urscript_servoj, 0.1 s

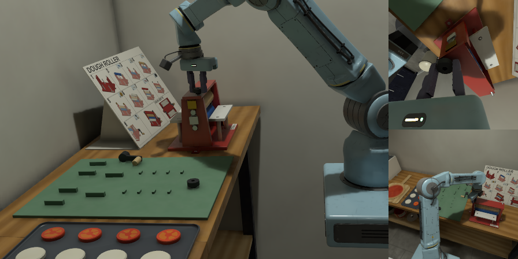R joints -28 34 -64 96 8 84 45, 534 -120 184, 0 0 -100, 92 -38 0, 29. Torso joints 497. Base. Camera 189 1203 469, 25 -93 -29, -97 -23 -11
servoj([-0.4853, 0.5969, -1.1143, 1.6773, 0.1446, 1.4589, 0.7868])
rq_move(153)
set_torso([0.497])
set_base([0.000, 0.000, 0.0000])

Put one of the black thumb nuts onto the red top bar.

servoj([-0.5369, 0.6714, -1.2606, 1.6872, 0.2169, 1.5322, 1.1359])
rq_move(182)
set_base([0.000, 0.000, 0.0002])
